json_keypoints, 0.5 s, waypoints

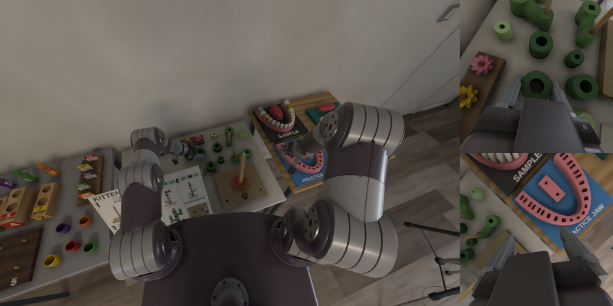R 412 -320 236, 40 -15 -90, -35 -94 0, 94. L 583 123 38, 28 -62 -73, -92 -40 -2, 57. Base. Head -4 57. Camera 14 -5 888, 55 -4 -84, -7 -100 0
{"right": {"points": [363.6, -301.7, 343.9, 431.7, -266.7, 235.3, 391.9, -373.6, 235.9]}, "left": {"points": [549.0, 197.5, 126.4, 547.5, 108.0, 37.7, 618.2, 138.6, 39.0]}, "base": [0.0, 0.0, 0.000], "head": [-0.074, 0.990]}

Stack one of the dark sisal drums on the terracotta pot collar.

{"right": {"points": [363.2, -301.9, 344.0, 431.3, -267.0, 235.4, 391.5, -373.8, 235.9]}, "left": {"points": [509.2, 115.9, 294.4, 535.8, 31.6, 206.6, 587.7, 74.1, 207.2]}}
